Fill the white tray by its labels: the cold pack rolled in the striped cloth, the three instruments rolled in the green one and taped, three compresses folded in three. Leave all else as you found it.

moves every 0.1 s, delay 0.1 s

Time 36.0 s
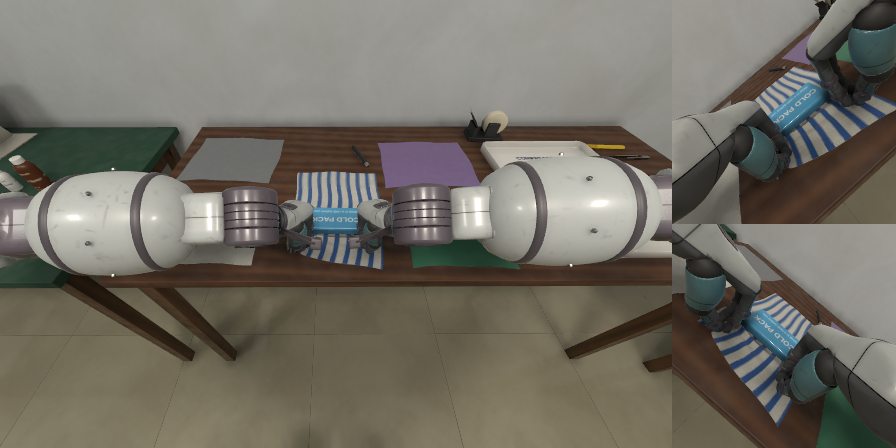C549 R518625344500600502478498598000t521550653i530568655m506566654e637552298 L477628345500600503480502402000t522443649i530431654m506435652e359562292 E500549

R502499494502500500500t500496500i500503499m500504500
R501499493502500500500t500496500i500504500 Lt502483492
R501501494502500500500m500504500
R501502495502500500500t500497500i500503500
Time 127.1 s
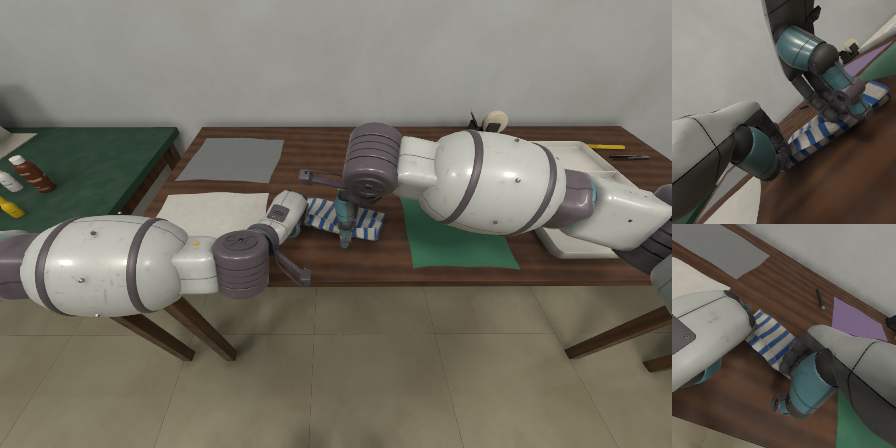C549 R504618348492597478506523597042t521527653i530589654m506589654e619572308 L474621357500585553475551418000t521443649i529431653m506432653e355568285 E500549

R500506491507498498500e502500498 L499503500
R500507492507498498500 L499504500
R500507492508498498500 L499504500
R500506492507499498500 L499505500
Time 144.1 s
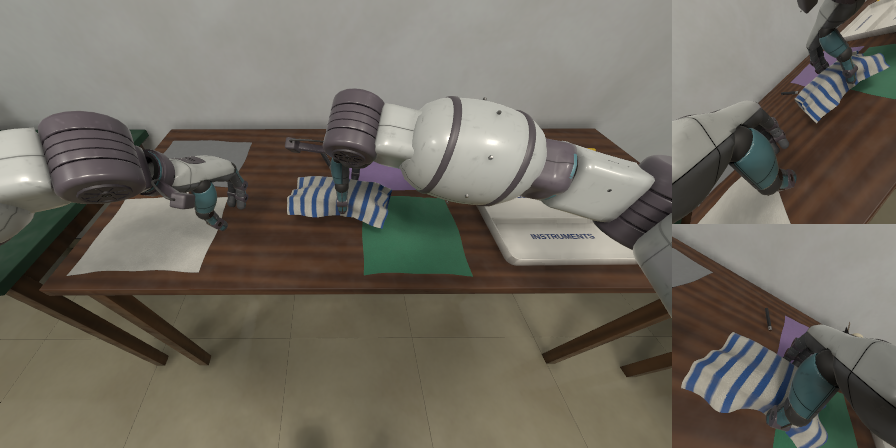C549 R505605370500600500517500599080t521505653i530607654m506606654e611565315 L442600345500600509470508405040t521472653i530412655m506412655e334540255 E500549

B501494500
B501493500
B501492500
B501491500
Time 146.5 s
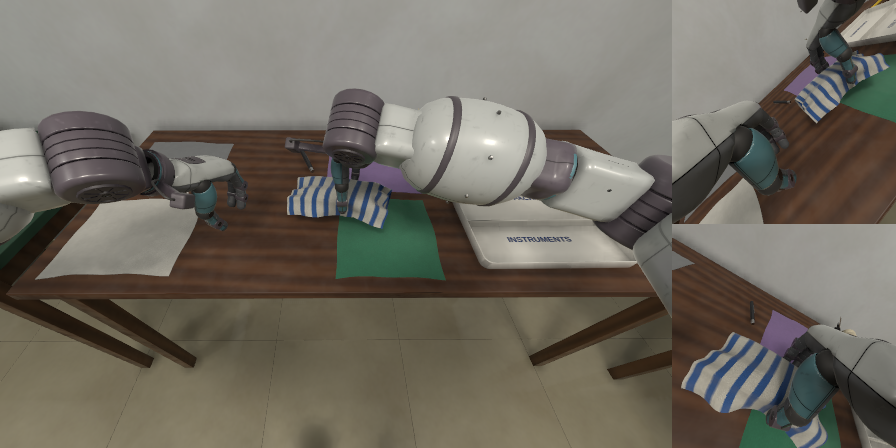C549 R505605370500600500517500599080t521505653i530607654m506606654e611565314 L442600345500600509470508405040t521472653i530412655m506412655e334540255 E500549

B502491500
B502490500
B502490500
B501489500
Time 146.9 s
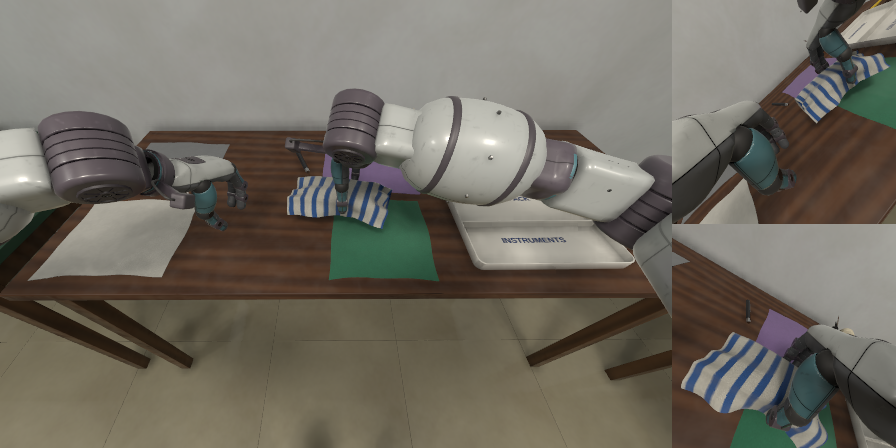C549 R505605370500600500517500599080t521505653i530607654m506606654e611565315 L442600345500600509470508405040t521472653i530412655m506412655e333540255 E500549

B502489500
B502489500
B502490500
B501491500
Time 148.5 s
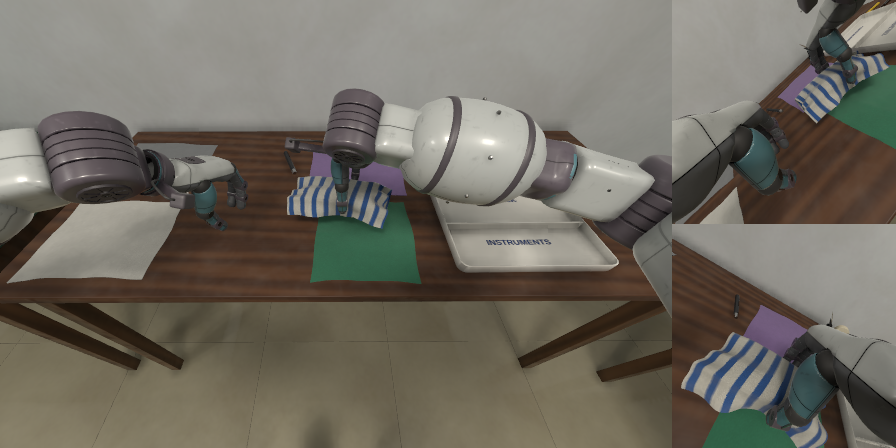C549 R505606370500600500517500599080t521505653i530607654m506606654e611565314 L442600345500600509470508405040t521472653i530412655m506412655e333540255 E500549

B501491500
B501490500
B502490500
B502489500
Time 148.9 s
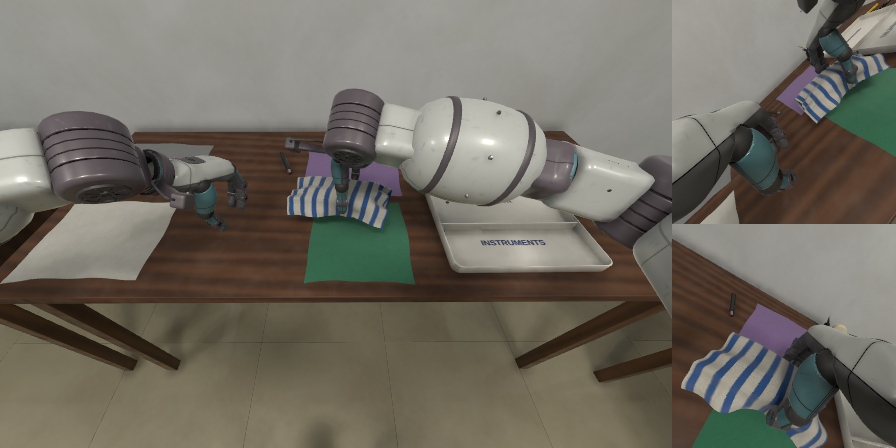C549 R505605370500600500517500599080t521505653i530607654m506606654e611565315 L442600345500600509470508405040t521472653i530412655m506412655e333540255 E500549

B502489500
B502490500
B502490500
B501490500
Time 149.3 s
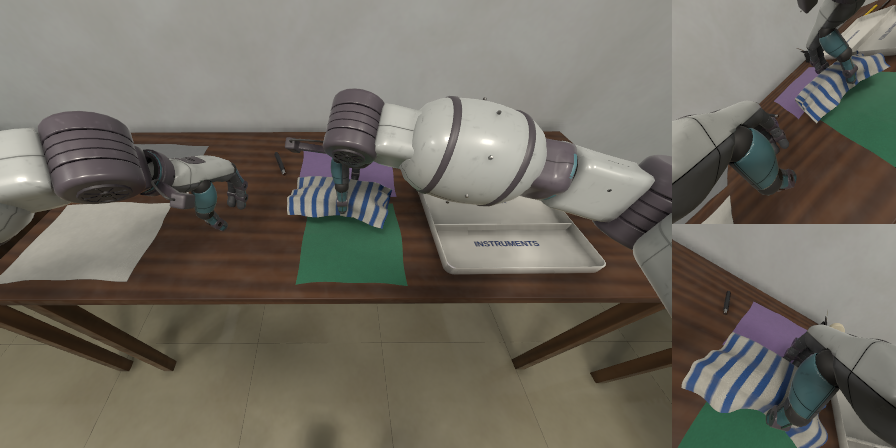C549 R505605370500600500517500599080t521505653i530607654m506606654e611565315 L442600345500600509470508405040t521472653i530412655m506412655e334540256 E500549

B501491500
B501492500
B501494500
B501495500
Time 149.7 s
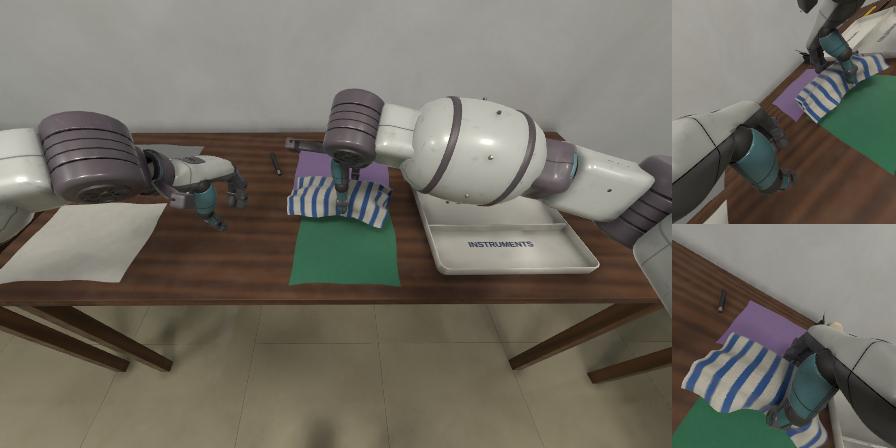C549 R505605370500600500517500599080t521505653i530607654m506606654e611565315 L442600345500600509470508405040t521472653i530412655m506412655e333540256 E500549

B501496500
hold
hold
B500499500
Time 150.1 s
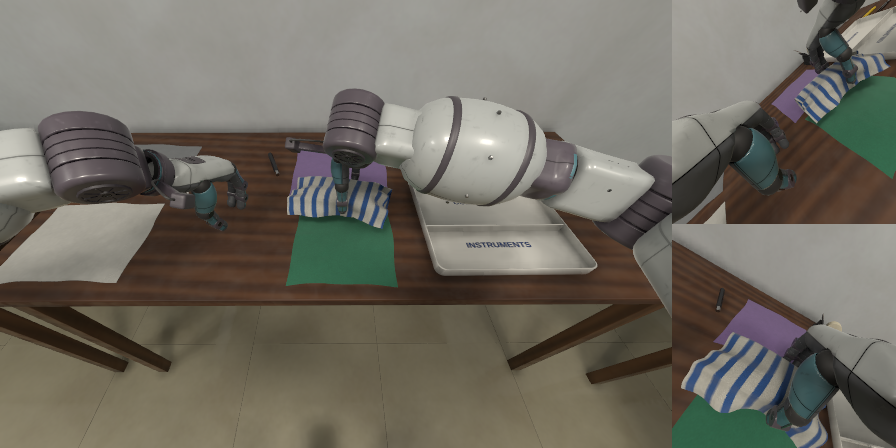C549 R505605370500600500517500599080t521505653i530607654m506606654e611565315 L442600345500600509470508405040t521472653i530412655m506412655e334540255 E500549

B500497500
B501496500
B501494500
B501493500
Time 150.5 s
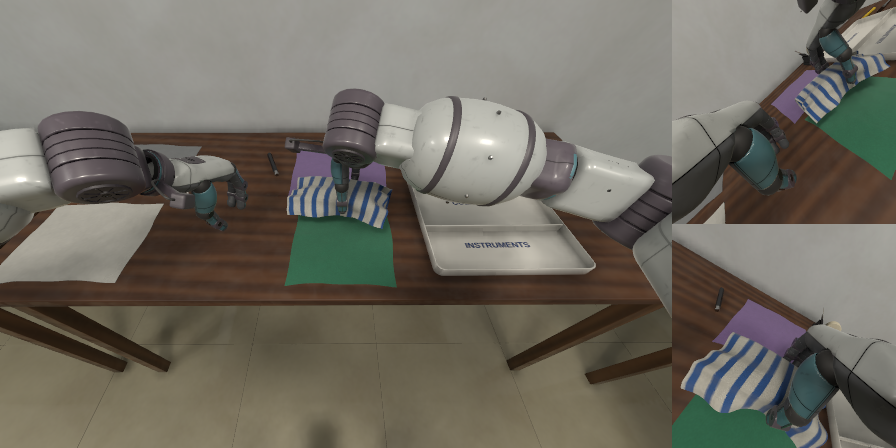C549 R505605370500600500517500599080t521505653i530607654m506606654e611565315 L442600345500600509470509405040t521472653i530412655m506412655e334540256 E500549

B501492500
B501491500
B502490500
B502490500
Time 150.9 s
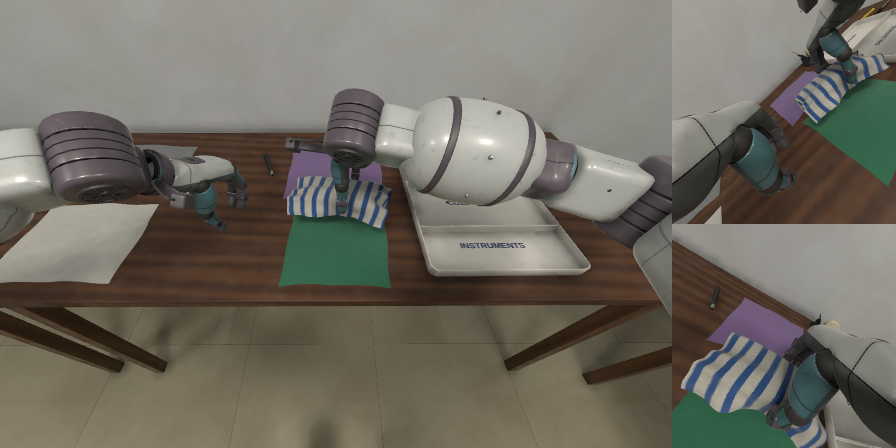C549 R505605370500600500517500599080t521505653i530607654m506606654e611565315 L442600345500600509470508405040t521472653i530412655m506412655e334540256 E500549

B502489500
B501489500
B502489500
B502490500
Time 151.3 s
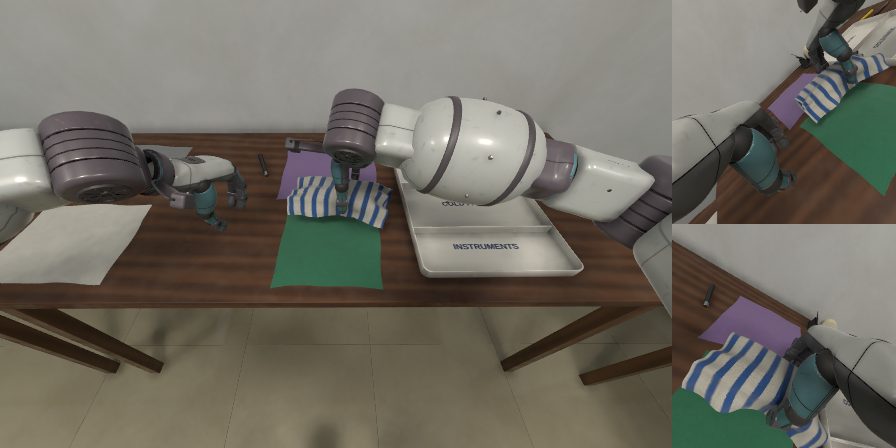C549 R505605370500600500517500599080t521505653i530607654m506606654e611565314 L442600345500600509470508405040t521472653i530412655m506412655e333540255 E500549

B502491500
B501492500
B501493500
B501494500
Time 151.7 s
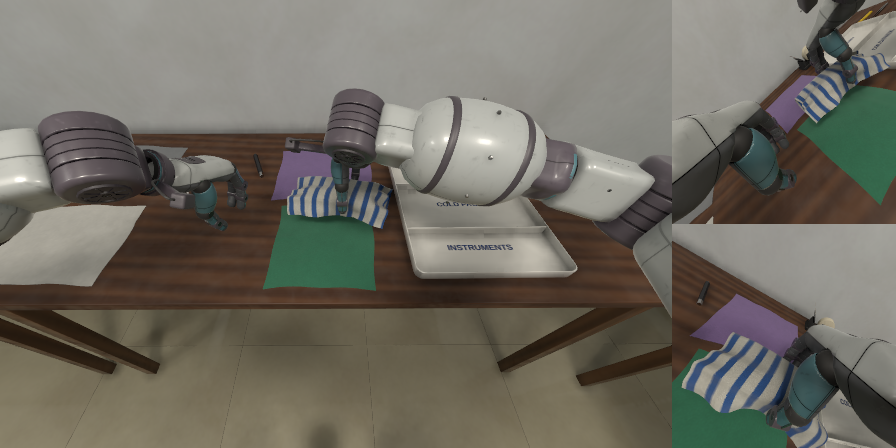C549 R505606370500600500517500599080t521505653i530607654m506606654e611565314 L442600345500600509470508405040t521472653i530412655m506412655e334540255 E500549

B501495500
B500496500
hold
hold
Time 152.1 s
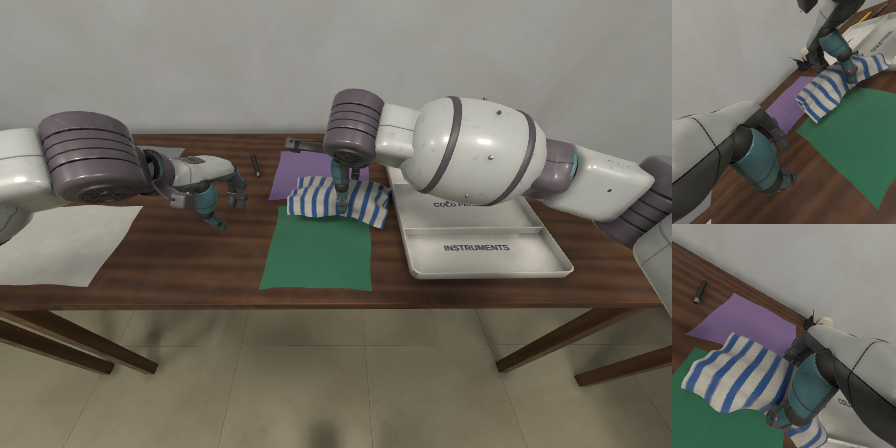C549 R505606370500600500517500599080t521505653i530607654m506606654e611565314 L442600345500600509470508405040t521472653i530412655m506412655e334540255 E500549

B500499500
B501497500
B501495500
B501494500
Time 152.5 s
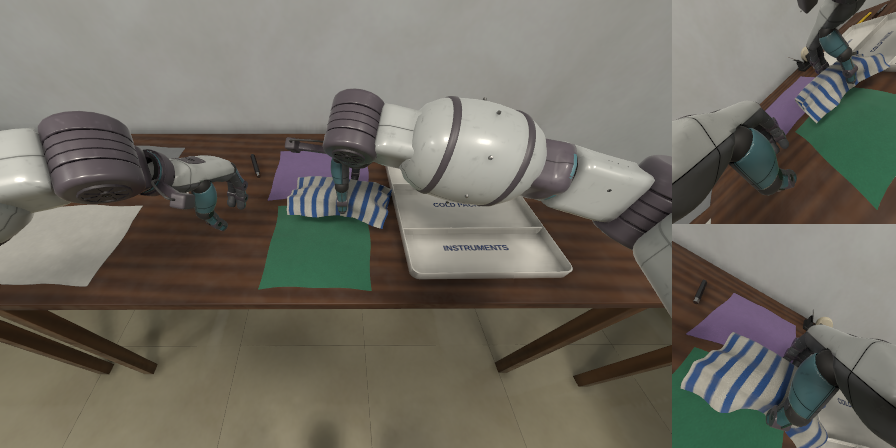C549 R505605370500600500517500599080t521505653i530607654m506606654e612565315 L442600345500600509470509405040t521472653i530412655m506412655e334540256 E500549

B501492500
B501491500
B502491500
B502490500
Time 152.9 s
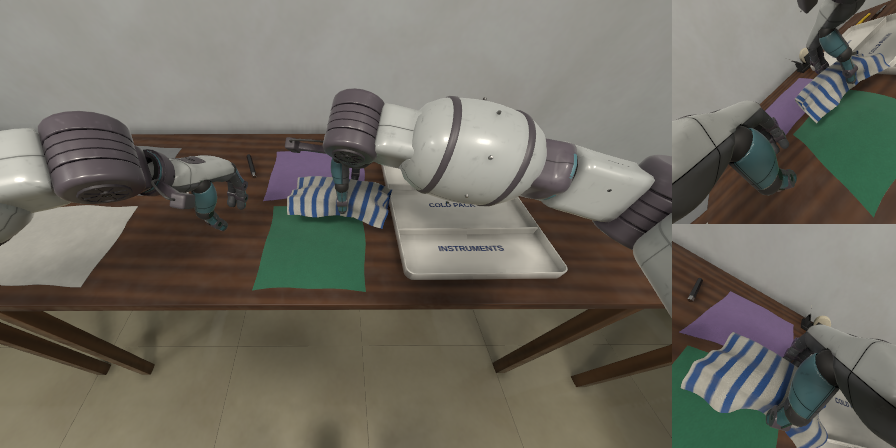C549 R505605370500600500517500599080t521505653i530607654m506606654e612565315 L442600345500600509470508405040t521472653i530412655m506412655e334540256 E500549

B502489500
B501489500
B502490500
B502490500
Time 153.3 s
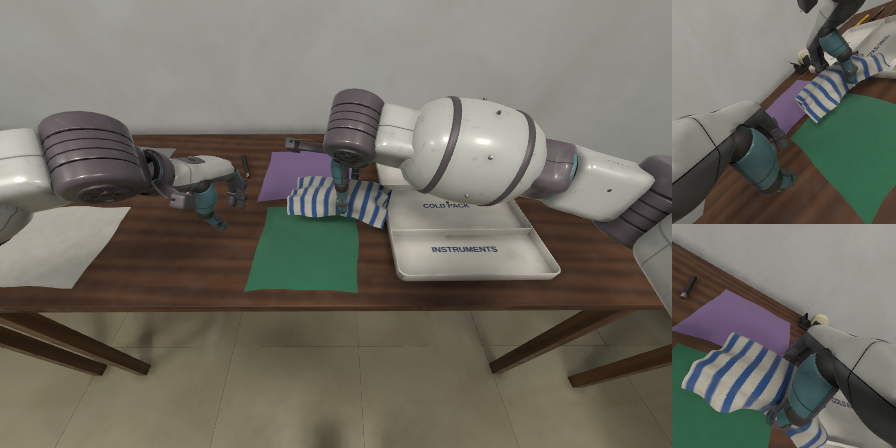C549 R505605370500600500517500599080t521505653i530607654m506606654e611565314 L442600345500600509470508405040t521472653i530412655m506412655e333540255 E500549

B502490500
B501491500
B501492500
B501493500
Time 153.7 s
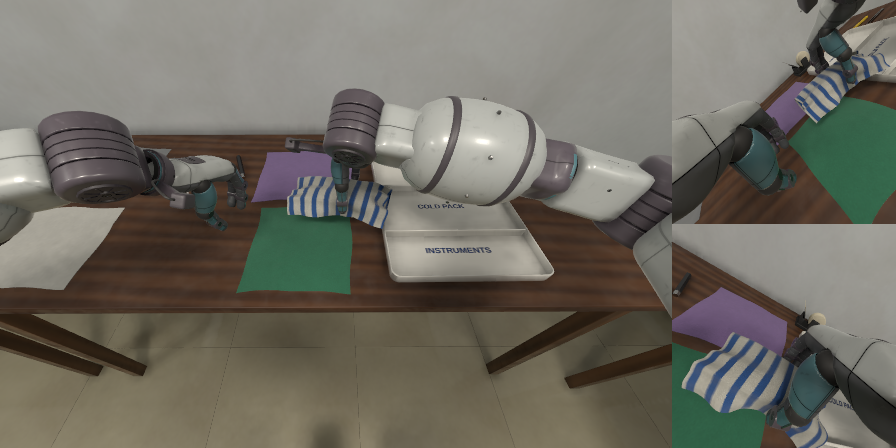C549 R505606370500600500517500599080t521505653i530607654m506606654e611565314 L442600345500600509470508405040t521472653i530412655m506412655e333540255 E500549

B501494500
B501495500
hold
hold
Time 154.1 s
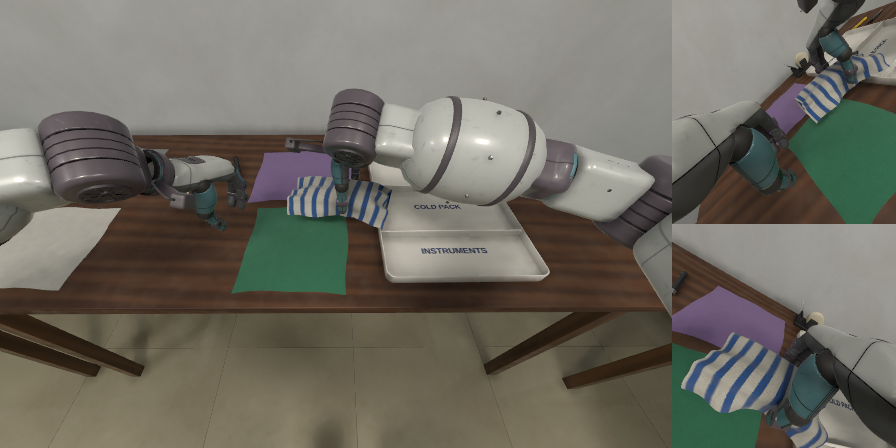C549 R505605370500600500517500599080t521505653i530607654m506606654e611565315 L442600345500600509470508405040t521472653i530412655m506412655e334540255 E500549

B500499500
B500498500
B500496500
B501495500
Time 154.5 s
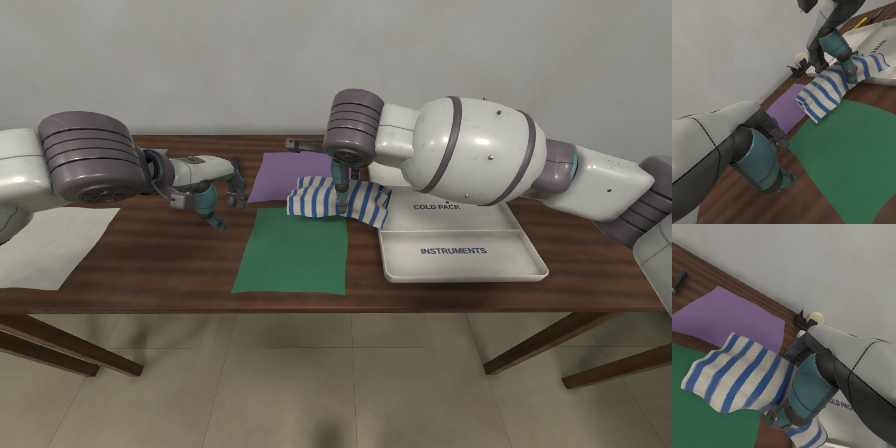C549 R505605370500600500517500599080t521505653i530607654m506606654e612565315 L442600345500600509470509405040t521472653i530412655m506412655e334540256 E500549

B501493500
B501492500
B501491500
B502491500
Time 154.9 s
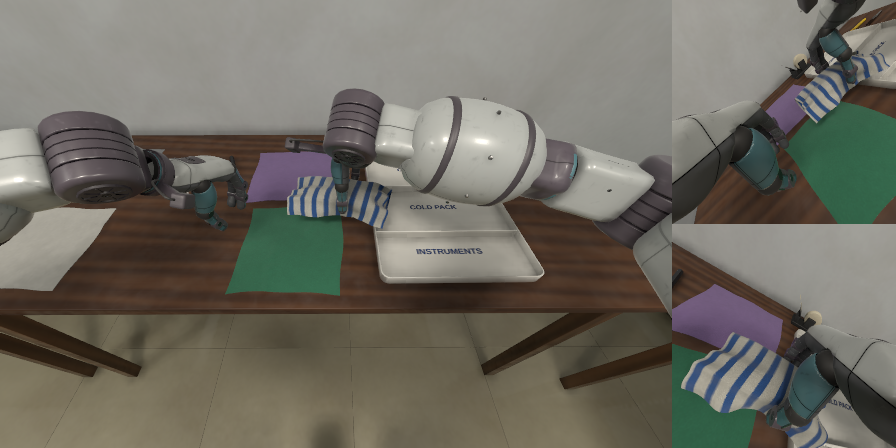C549 R505605370500600500517500599080t521505653i530607654m506606654e611565315 L442600345500600509470508405040t521472653i530412655m506412655e334540255 E500549

B502490500
B502489500
B502489500
B502490500
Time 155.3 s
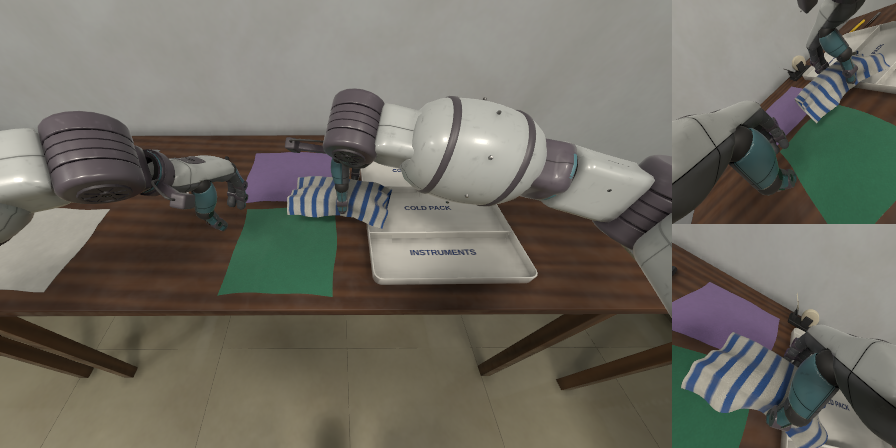C549 R505605370500600500517500599080t521505653i530607654m506606654e611565314 L442600345500600509470508405040t521472653i530412655m506412655e333540255 E500549

B501490500
B501490500
B501491500
B501492500
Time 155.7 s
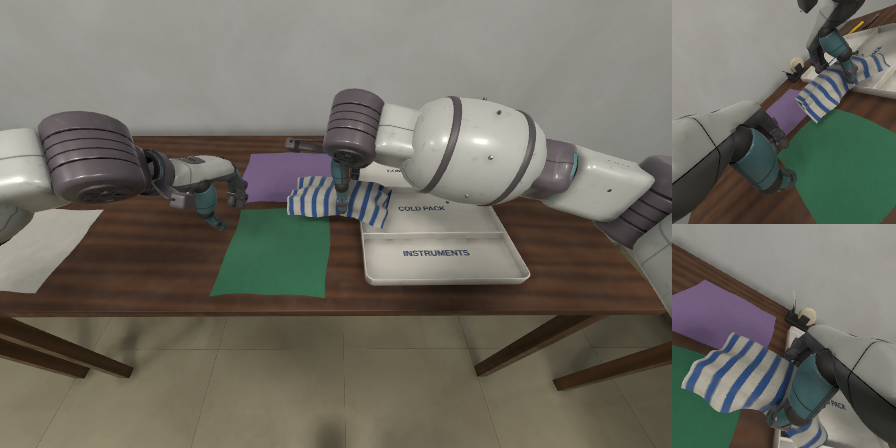C549 R505605370500600500517500599080t521505653i530607654m506606654e611565315 L442600345500600509470508405040t521472653i530412655m506412655e334540256 E500549

B501493500
B501495500
B501497500
B501498500
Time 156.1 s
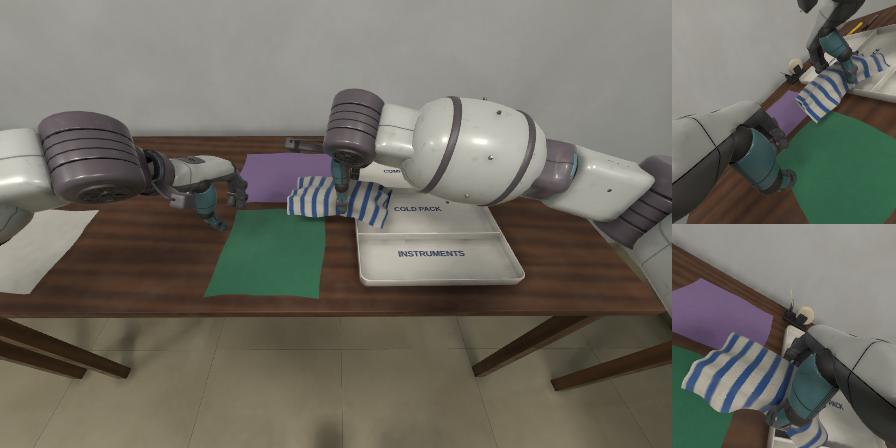C549 R505605370500600500517500599080t521505653i530607654m506606654e611565315 L442600345500600509470508405040t521472653i530412655m506412655e334540256 E500549

hold
hold
B500499500
B500497500
B500496500
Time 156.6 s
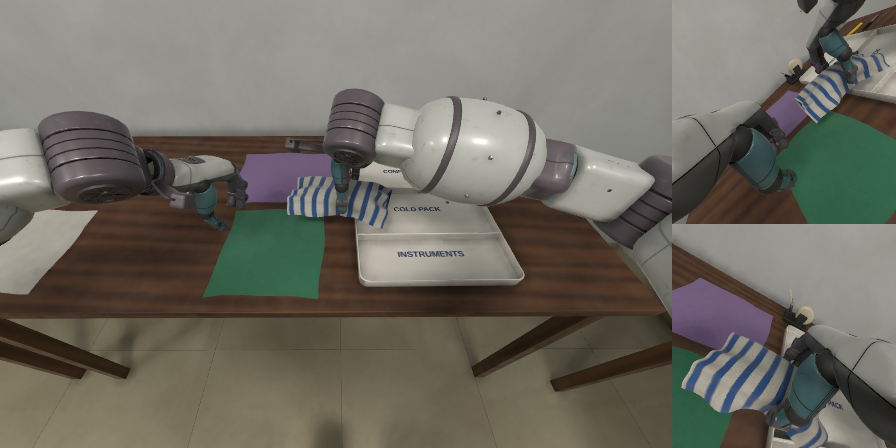C549 R505605370500600500517500599080t521505653i530607654m506606654e612565315 L442600345500600509470508405040t521472653i530412655m506412655e334540256 E500549

B500495500
B501495500
B501494500
B501493500
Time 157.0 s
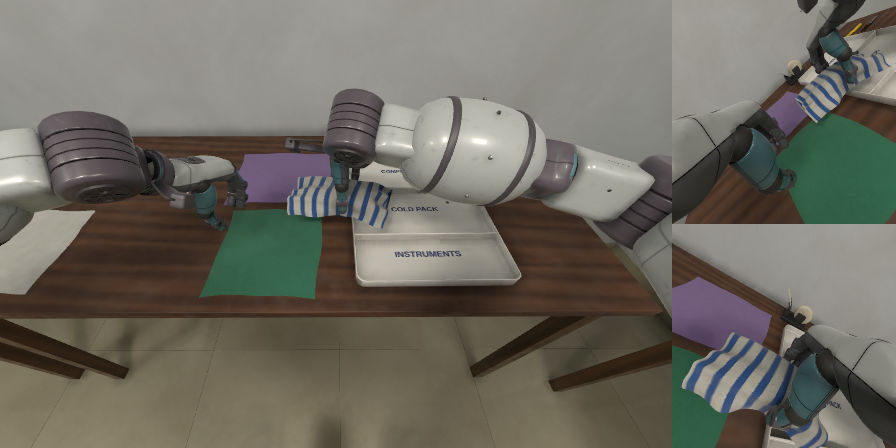C549 R505605370500600500517500599080t521505653i530607654m506606654e612565315 L442600345500600509470508405040t521472653i530412655m506412655e334540256 E500549

B501492500
B502491500
B502490500
B502490500
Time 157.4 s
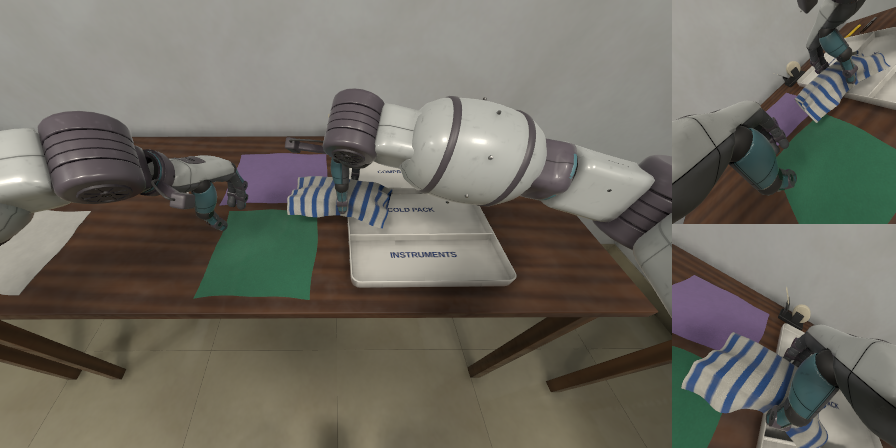C549 R505605370500600500517500599080t521505653i530607654m506606654e611565315 L442600345500600509470508405040t521472653i530412655m506412655e334540256 E500549

B502489500
B502488500
B502487500
B502487500
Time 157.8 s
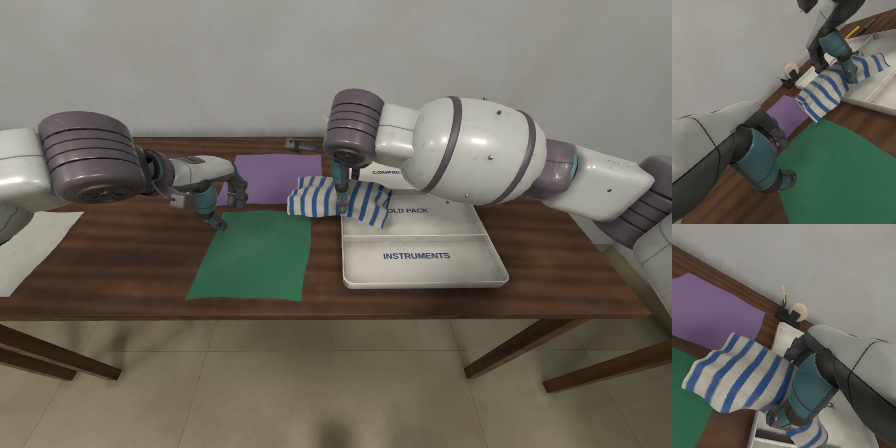C549 R505605370500600500517500599080t521505653i530607654m506606654e612565315 L442600345500600509470508405040t521472653i530412655m506412655e335540256 E500549

B502487500
B502486500
B502485500
B502484500
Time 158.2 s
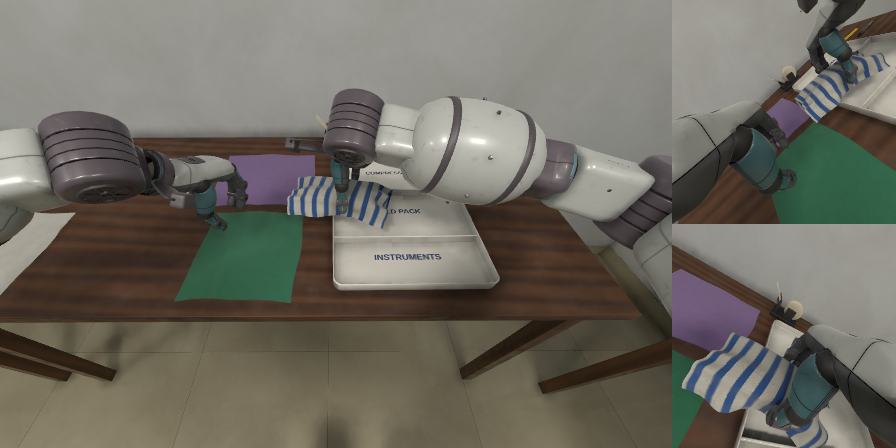C549 R505605370500600500517500599080t521505653i530607654m506606654e612565315 L442600345500600509470508405040t521472653i530412655m506412655e334540256 E500549

B502484500
B503483500
B503483500
B503483500
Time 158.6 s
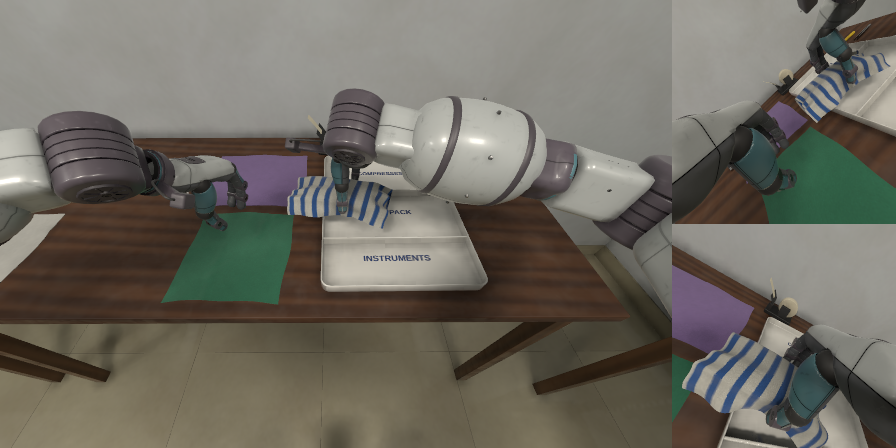C549 R505605370500600500517500599080t521505653i530607654m506606654e611565315 L442600345500600509470508405040t521472653i530412655m506412655e334540256 E500549

B503483500
B503482500
B503482500
B503482500
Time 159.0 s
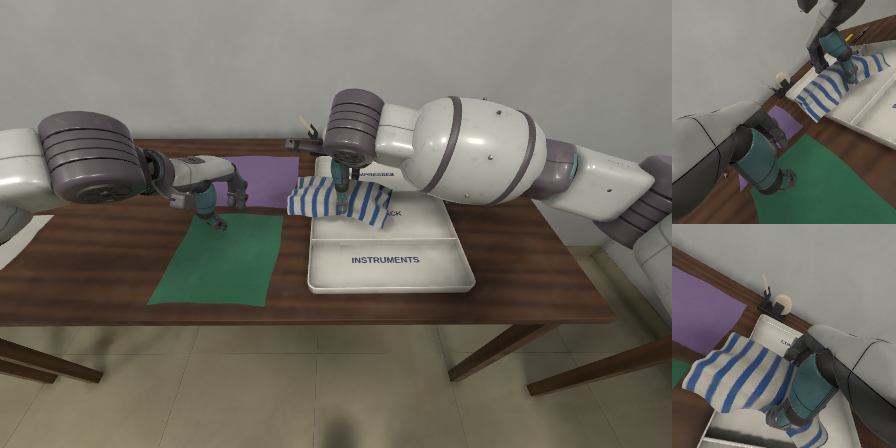C549 R505605370500600500517500599080t521505653i530607654m506606654e612565315 L442600345500600509470508405040t521472653i530412655m506412655e334540256 E500549

B503482500
B503481500
B503481500
B502481500
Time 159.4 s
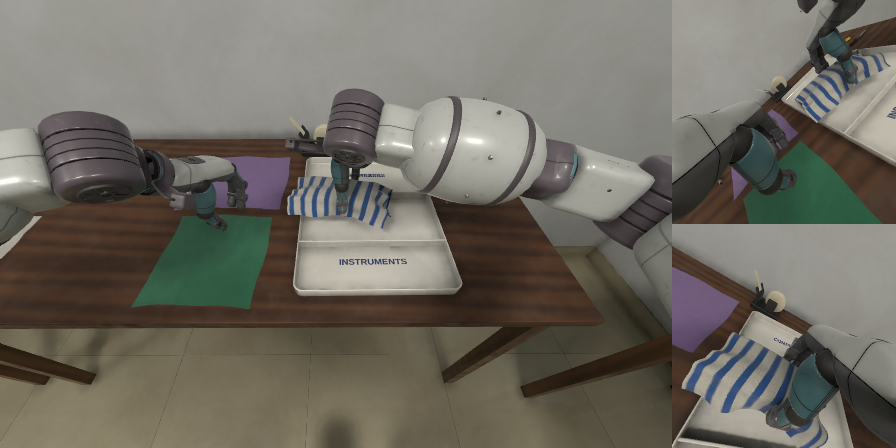C549 R505605370500600500517500599080t521505653i530607654m506606654e612565315 L442600345500600509470508405040t521472653i530412655m506412655e334540256 E500549

B502482500
B503482500
B503482500
B503482500
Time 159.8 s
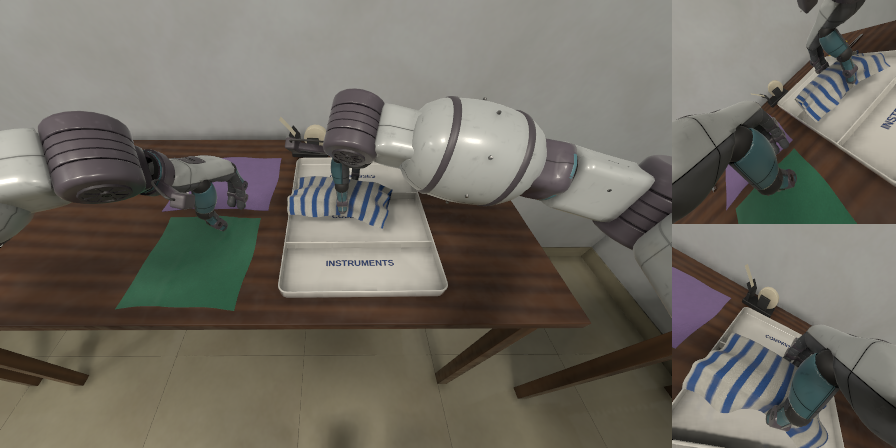C549 R505605370500600500517500599080t521505653i530607654m506606654e611565315 L442600345500600509470508405040t521472653i530412655m506412655e334540256 E500549

B503482500
B503483500
B503483500
B502484500
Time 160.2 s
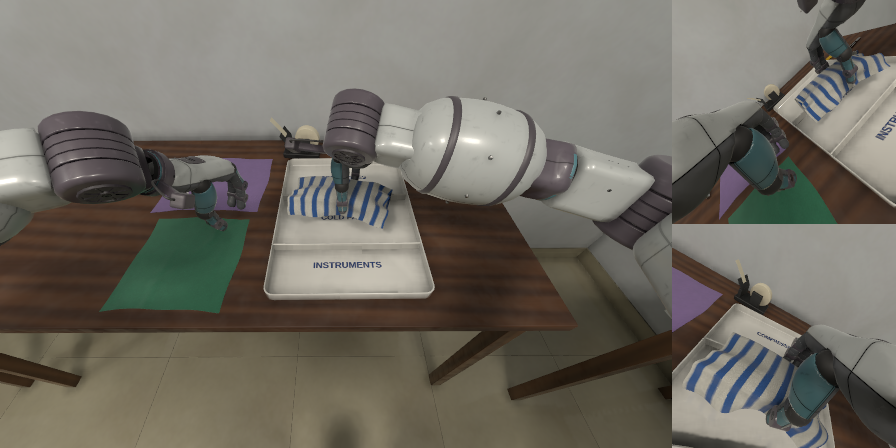C549 R505605370500600500517500599080t521505653i530607654m506606654e612565315 L442600345500600509470508405040t521472653i530412655m506412655e335540256 E500549

B502484500
B502484500
B503484500
B503485500
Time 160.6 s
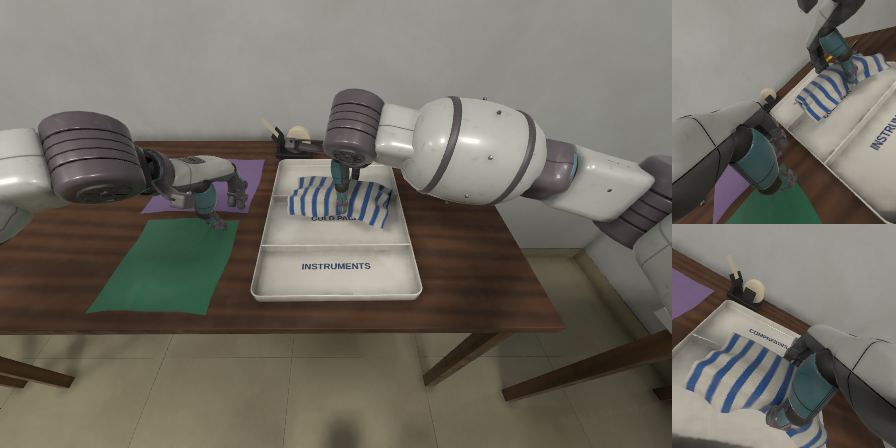C549 R505605370500600500517500599080t521505653i530607654m506606654e612565315 L442600345500600509470508405040t521472653i530412655m506412655e334540256 E500549

B502486500
B502487500
B502488500
B502488500
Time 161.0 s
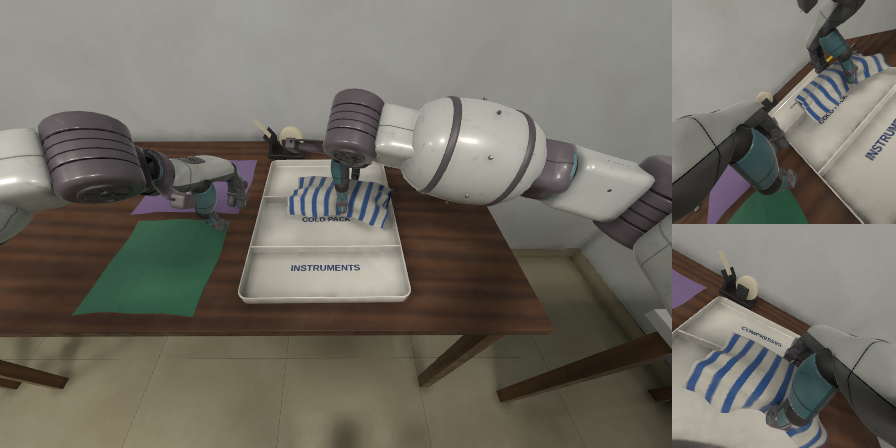C549 R505606370500600500517500599080t521505653i530607654m506606654e611565314 L442600345500600509470508405040t521472653i530412655m506412655e334540255 E500549

B502488500
B502489500
B501490500
B501491500
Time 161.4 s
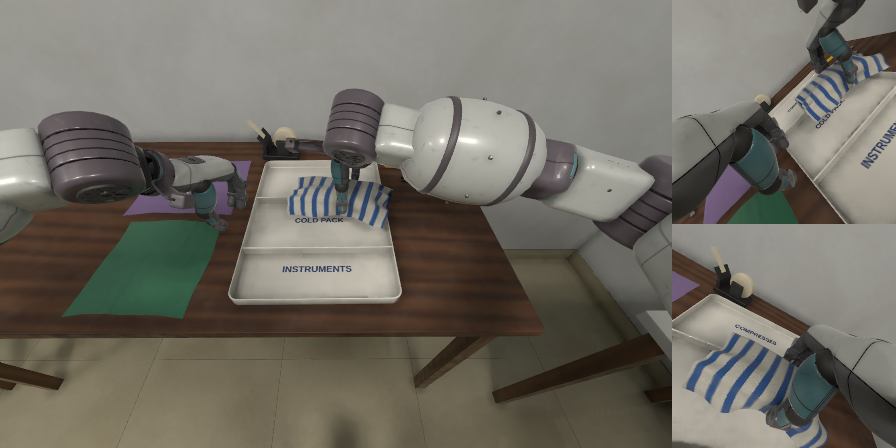C549 R505605370500600500517500599080t521505653i530607654m506606654e611565315 L442600345500600509470508405040t521472653i530412655m506412655e334540255 E500549

B501492500
B501493500
B501494500
B501495500
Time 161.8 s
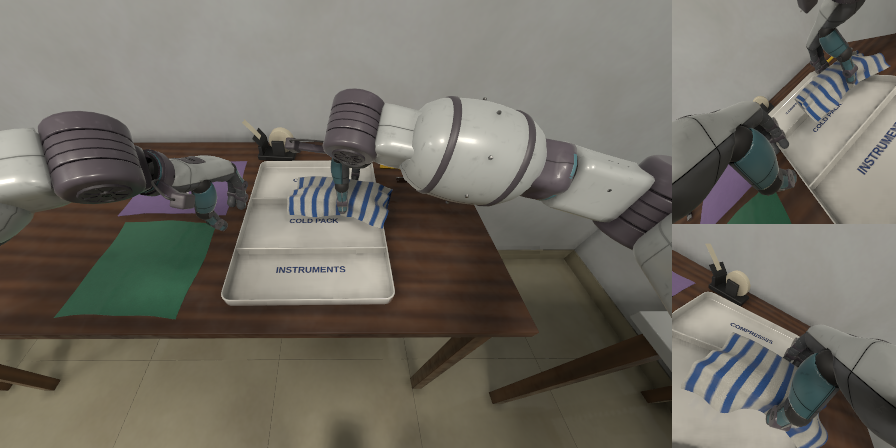C549 R505605370500600500517500599080t521505653i530607654m506606654e611565315 L442600345500600509470508405040t521472653i530412655m506412655e334540256 E500549

B501495500
B501496500
B501497500
hold
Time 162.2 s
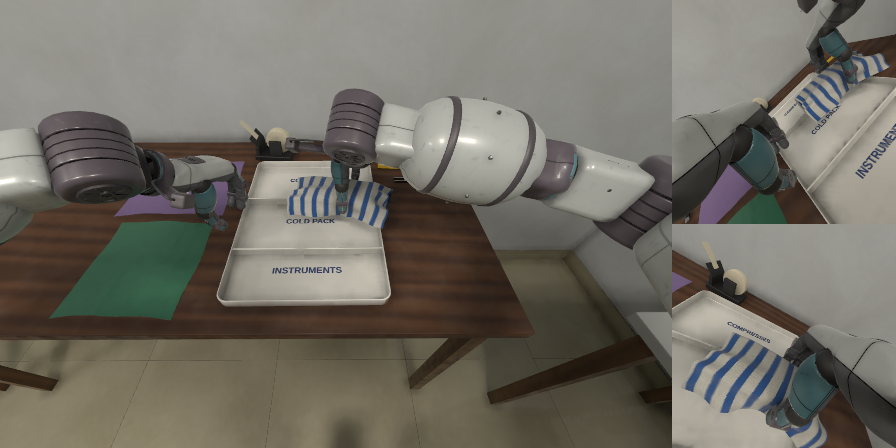C549 R505605370500600500517500599080t521505653i530607654m506606654e612565315 L442600345500600509470508405040t521472653i530412655m506412655e334540256 E500549

hold
hold
R495499499500499500500 L497499500
R490499500500498500500 L493497500
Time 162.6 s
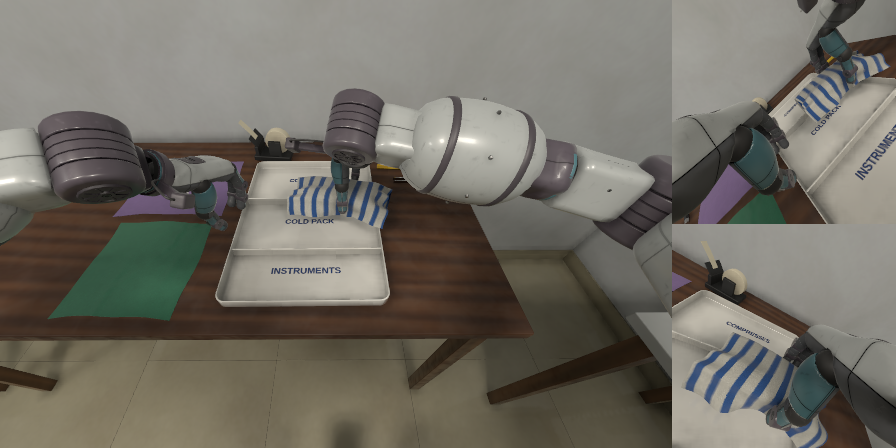C549 R505605370500600500517500599080t521505653i530607654m506606654e611565315 L442600345500600509470508405040t521472653i530412655m506412655e334540256 E500549

R484500500500497500500 L489496500
R479501499500496500500 L486495500
R477502498500495500500 L484494500
R477503498500494500500e486501507 L484493500
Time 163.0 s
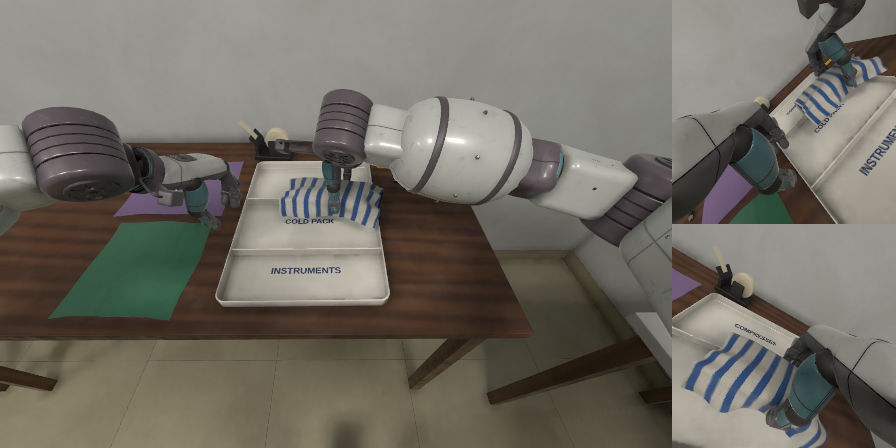C549 R499606370500600500513500599080t521505653i530607654m506606654e607566317 L438598345500600509470508405040t521472653i530412655m506412655e332540252 E500549

R479504498501494501500e488500506 L485492500
R481505498501495501500 L486492500
R483508497500496501500 L487493500
R484511497500496500500 L488493500
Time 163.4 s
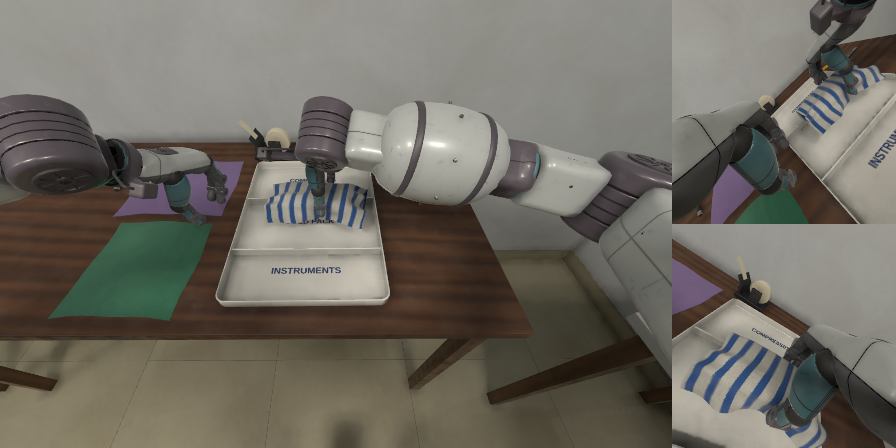C549 R490608369500600500505500600080t521505653i530607654m506606654e601566320 L432595345500600509470509405040t521472653i530412655m506412655e331539245 E500549

R485516496500497500500 L488492500
R487519495500498501500 L489492500
R491521494e495510499 L492493500
R495522494500499500500 L494494500
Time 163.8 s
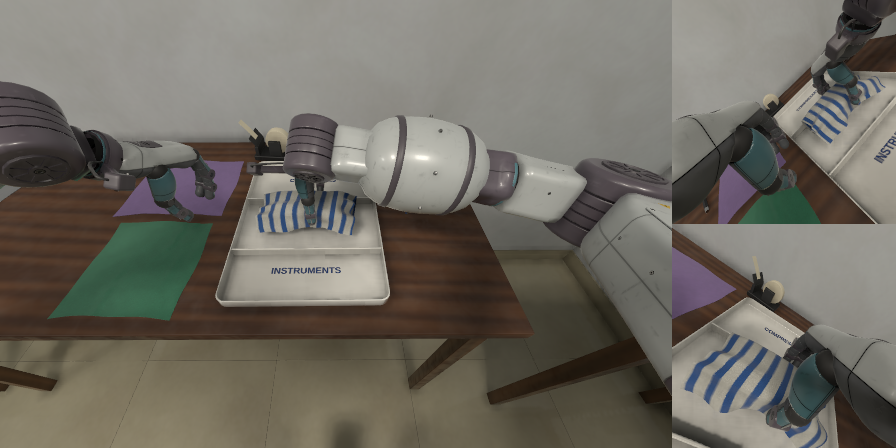C549 R484613368500600500501500600080t521505653i530607654m506606654e597571320 L427592345500600509470508405040t521472653i530412655m506412655e329539241 E500549

R498520494500499500500 L497495500
R499518493 L498497500
R500513493 L500498500
R501508494 L500498500
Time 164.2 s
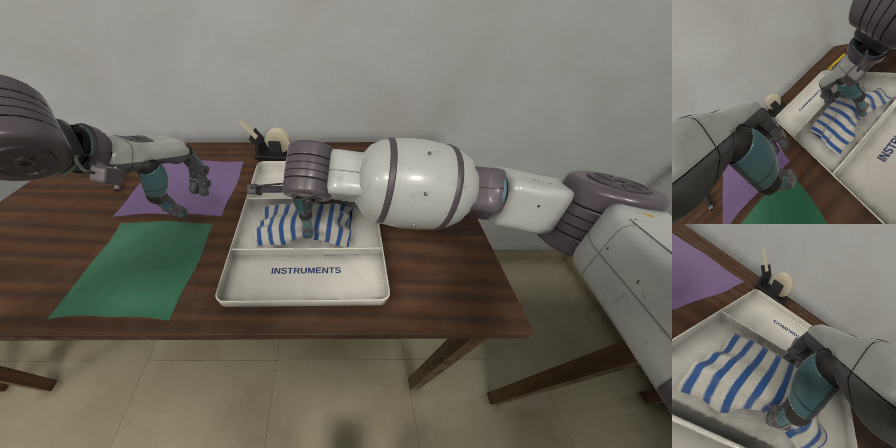C549 R482623365500600500499500600080t521505653i530607654m506606654e597575319 L425590345500600509470509405040t521472653i530412655m506412655e329538239 E500549

R501503496
R500501498
Ri500487500
hold
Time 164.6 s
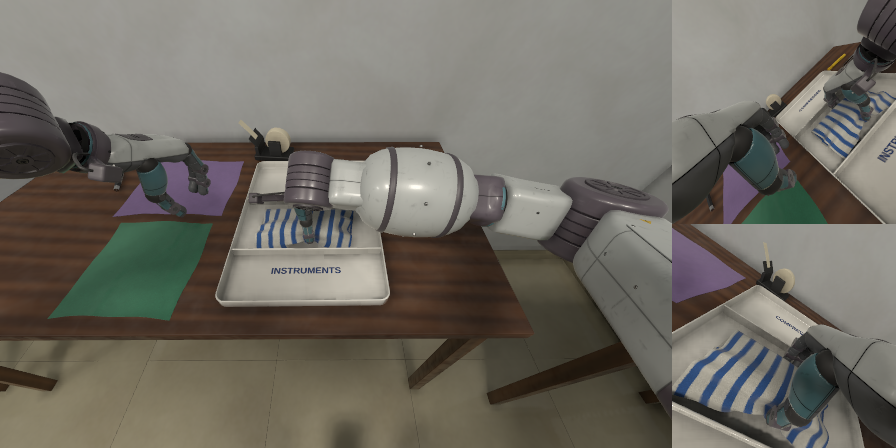C549 R482625363500600500499500600080t521505653i530607654m506606654e597576318 L425590345500600509470509405040t521472653i530412655m506412655e329538239 E500549

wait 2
R500499500499500500500t501515500i500492500m500496499
R500497501497500500500t500504500i500501500m500503500
R500496501496500500500t500497500i500507500m500508500
R500495501495500500500t500496500i500507500m500508500
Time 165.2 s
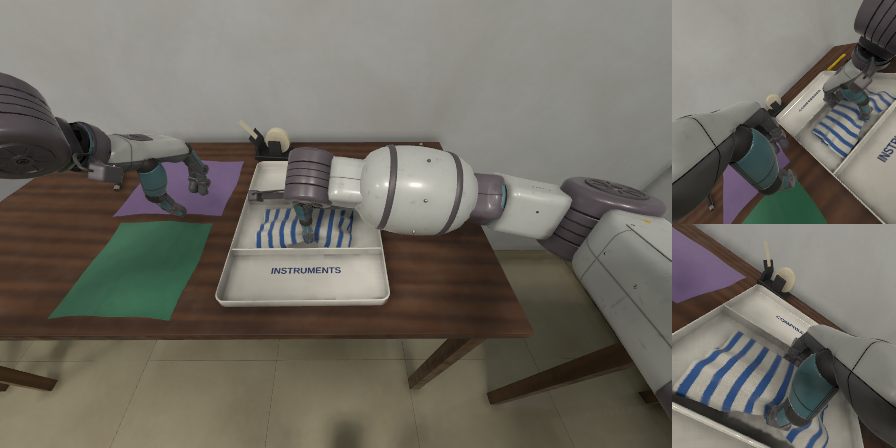C549 R482625363500600498499502600082t521506653i530608655m506608654e597576319 L425590345500600509470508405040t521472653i530412655m506412655e329538239 E500549

R500496501495500500500t500495500i500506500m500506500
R500496502495500500500i500502500m500502500
R500497502495500500500t500499500e498493503
R500497502495500500500e498493503
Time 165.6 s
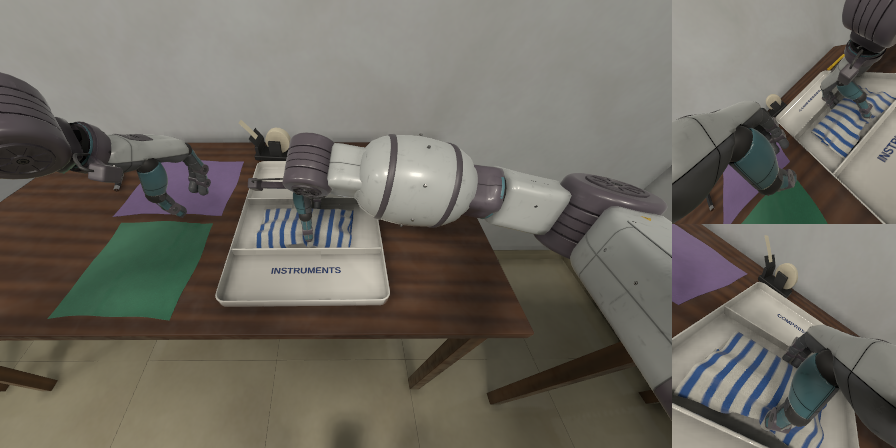C549 R482623363500600491499509600093t521501653i530614655m506614654e596575319 L425590345500600509470508405040t521472653i530412655m506412655e329538239 E500549

R500497501495500500500
R501498501495500500500
R501498502495500500500
R500498502495500500500
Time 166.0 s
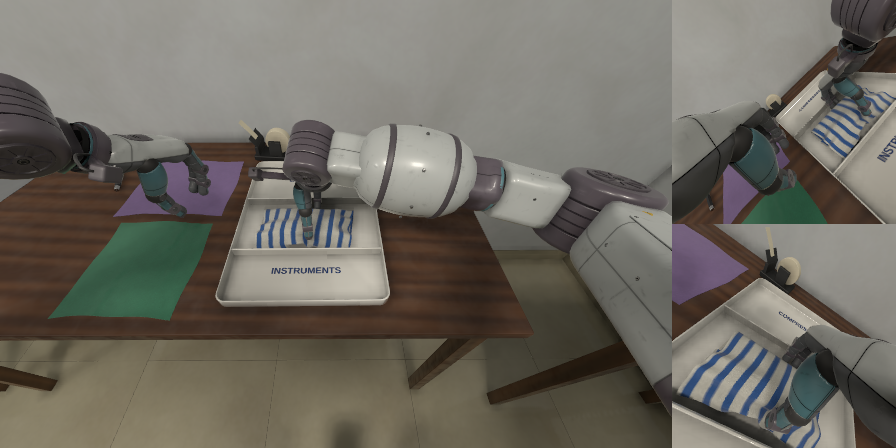C549 R482622364500599483499517599093t521501653i530614655m506614654e595574320 L425590345500600509470508405040t521472653i530412655m506412655e329538240 E500549

R499498502496500500500
R500499502496500500500
R500499501495500500500
R500499501495500500500
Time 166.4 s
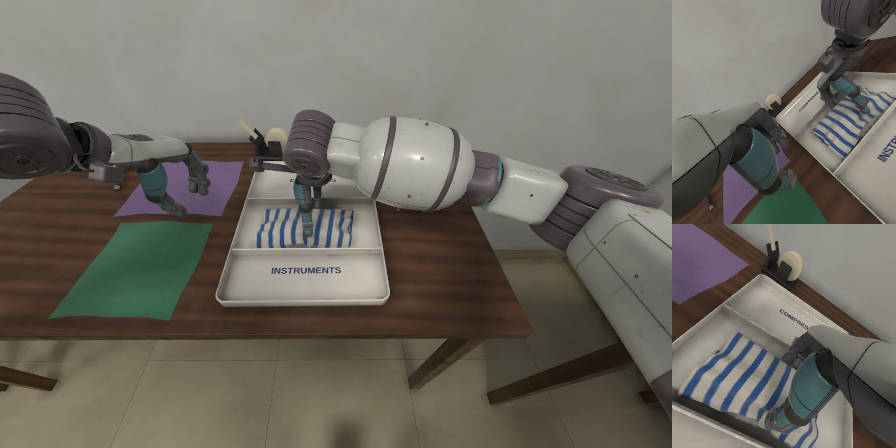C549 R482622364500597477499523597093t521501653i530614655m506614654e594573321 L425590345500600509470508405040t521472653i530412655m506412655e329538239 E500549

R500499501495500500500
R500499501495500499500
R500499499495500500500
R500499494496500500500
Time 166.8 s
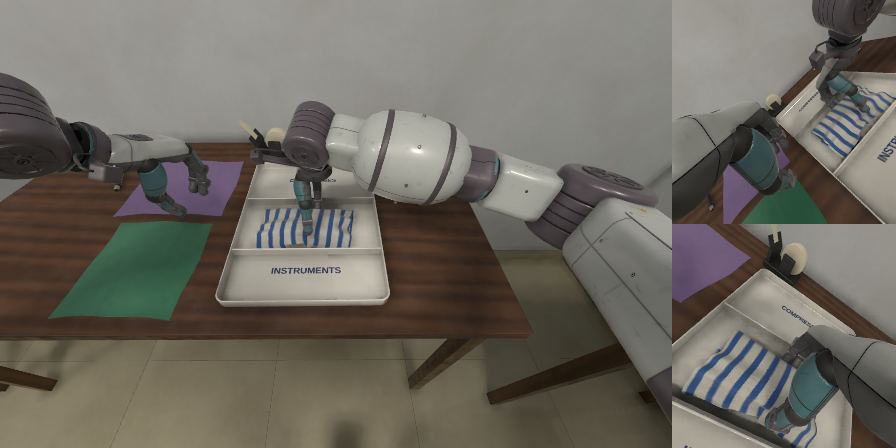C549 R482621364500595470500530595093t521501653i530614655m506614654e593573321 L425590345500600509470508405040t521472653i530412655m506412655e329538239 E500549

R501500489497500500500
R500500487498500500500
R500500487
R500500490
